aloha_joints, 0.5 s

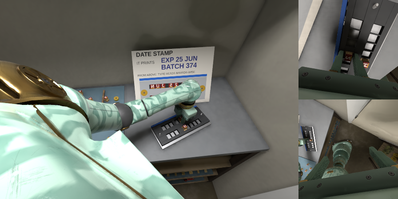R joints 145 40 -123 95 -90 112 -172, 428 -242 533, 2 0 -100, 0 -100 0, 110. L joints 29 16 -26 75 62 -115 42, 470 226 41, 0 1 -100, -29 -96 -1, 27. Torso joints 457. Base. Head 46 51. Camera 85 55 669, 44 46 -77, 72 -70 0
[0.506, 0.271, -0.456, 1.316, 1.089, -2.015, 0.730, 0.25, 2.537, 0.706, -2.145, 1.665, -1.563, 1.960, -3.009, 1.00, 0.457, 0.000, 0.000, 0.000, 0.802, 0.885]

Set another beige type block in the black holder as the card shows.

[0.482, 0.300, -0.421, 1.430, 1.173, -2.145, 0.787, 0.25, 2.538, 0.707, -2.144, 1.666, -1.563, 1.960, -3.009, 1.00, 0.457, 0.000, 0.000, 0.000, 0.802, 0.885]
